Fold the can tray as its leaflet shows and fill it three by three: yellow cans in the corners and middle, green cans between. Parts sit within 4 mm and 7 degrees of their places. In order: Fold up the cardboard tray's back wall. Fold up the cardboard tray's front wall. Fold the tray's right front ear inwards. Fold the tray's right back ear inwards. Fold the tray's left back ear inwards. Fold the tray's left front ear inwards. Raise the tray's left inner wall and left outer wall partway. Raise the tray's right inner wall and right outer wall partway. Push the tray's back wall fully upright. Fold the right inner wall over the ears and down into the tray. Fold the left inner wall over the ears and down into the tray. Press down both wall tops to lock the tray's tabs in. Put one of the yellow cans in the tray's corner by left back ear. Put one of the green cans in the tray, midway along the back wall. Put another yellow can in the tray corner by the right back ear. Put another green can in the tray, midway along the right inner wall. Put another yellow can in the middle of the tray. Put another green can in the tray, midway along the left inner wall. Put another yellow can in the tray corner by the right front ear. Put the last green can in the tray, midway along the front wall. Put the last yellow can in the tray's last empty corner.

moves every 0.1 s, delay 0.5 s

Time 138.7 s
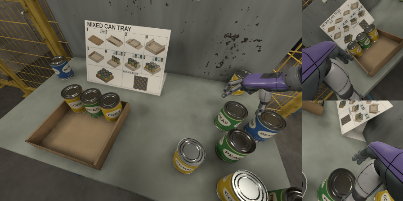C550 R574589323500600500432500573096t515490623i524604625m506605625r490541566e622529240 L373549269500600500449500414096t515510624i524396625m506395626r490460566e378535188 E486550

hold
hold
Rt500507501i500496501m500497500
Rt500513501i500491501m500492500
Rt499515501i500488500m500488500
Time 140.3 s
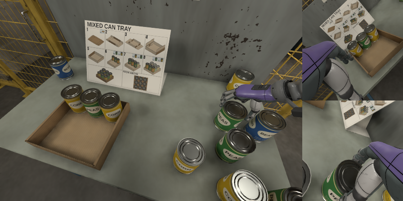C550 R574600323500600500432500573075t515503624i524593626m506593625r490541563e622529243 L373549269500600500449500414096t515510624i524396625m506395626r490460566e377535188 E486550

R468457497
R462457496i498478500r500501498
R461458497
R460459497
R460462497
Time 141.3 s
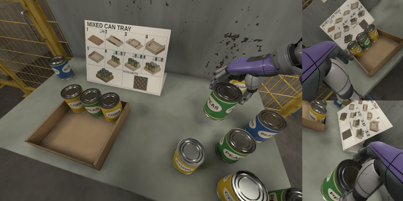C550 R551570321500600500432500573074t515504625i524593625m506593625r490542556e621528254 L373548268500600500449500414096t515510624i524396625m506395626r490460566e377535188 E486550

R446490495e465485552
R446495495
R445498495
R445498495
R446498495
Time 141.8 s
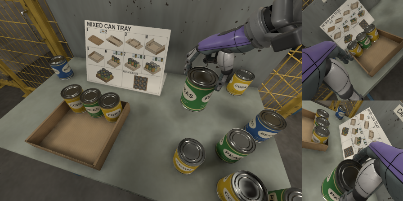C550 R525556318500600500432500573074t515504625i524593625m506593625r490542556e610524282 L373548268500600500449500414096t515510624i524396625m506395626r490460566e377535188 E486550

R445498494e445490531
R446498495e444489524
R445498495e442491519
R446498495e444492513
R445499495e444494509
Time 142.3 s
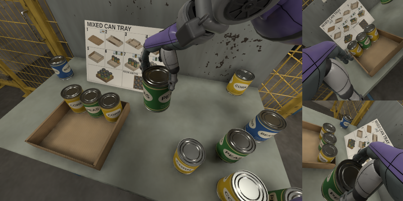C550 R495555316500600500432500573074t515504625i524593625m506593625r490542556e583518306 L373548269500600500449500414096t515510624i524396625m506395626r490460566e378535188 E486550

R448501495e447496504
R456514495e456505502
R466530496e467516502
R482543499e483525503
R495547501e495526503
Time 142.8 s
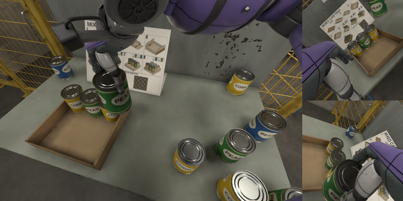C550 R465555313501600500432501573074t515504625i524593625m506593625r490542556e551514316 L373548269500600500449500414096t515510624i524396625m506395626r490460566e378535188 E486550

R501539501e501522502
R502529500e501517501
R501514499e501509500
Re501502500
R500498500
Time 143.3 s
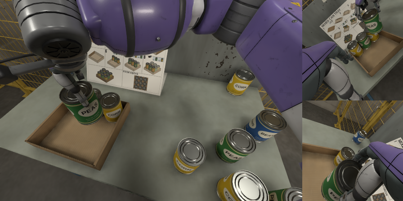C550 R446570311500600500432500573074t515504625i524593625m506593625r490542556e536522317 L373548268500600500449500414096t515510624i524396625m506395626r490460566e378535188 E486550

R501499500
R501499500
R503504501
R505511502
R505518502
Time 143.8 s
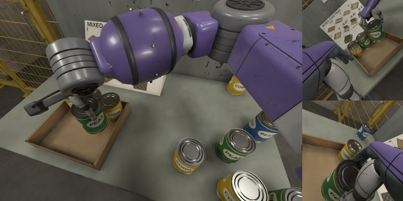C550 R446581311500600500432500573074t515504625i524593625m506593625r490542556e535527317 L373549269500600500449500414096t515510624i524396625m506395626r490460566e378535188 E486550

R503521501
R503523501e502512500
R504522501e503511500
R504519501e503511499
R502514500e501509499
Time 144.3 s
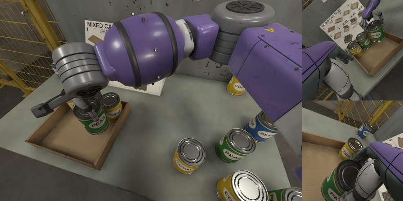C550 R448585312500600500432500573074t515504625i524593625m506593625r490542556e537531317 L373549269500600500449500414096t515510624i524396625m506395626r490460566e378535188 E486550

R500510500e500506499
R500507500e499505500
R500502500e500501500
hold
R500501500
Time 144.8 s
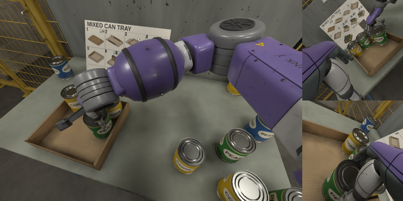C550 R449597312500600500432500573074t515504625i524593625m506593625r490542556e538537317 L373548269500600500449500414096t515510624i524396625m506395626r490460566e378535188 E486550

hold
R500502500t502532496i498483500m500484498
Rt501511500i499494501m500494500
R500501500t500499500i500501500m500501500
R501500500i500502500m500501500
